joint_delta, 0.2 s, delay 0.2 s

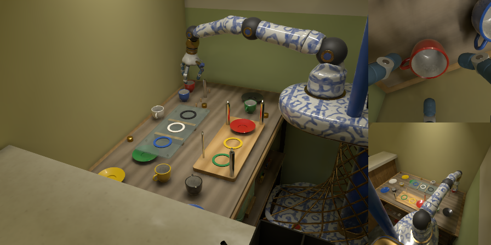R joints 9 75 -3 32 3 63 -45, 748 -116 99, 17 -3 -99, 81 58 12, 80, tips 0 -48 147, 42 24 146, -41 24 147. Torso joints 575. Base. Camera -20 1330 839, 42 -74 -53, -89 -45 -7

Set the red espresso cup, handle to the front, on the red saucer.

R499537501481499482502497t500503500i498499500m502499500 B500500500
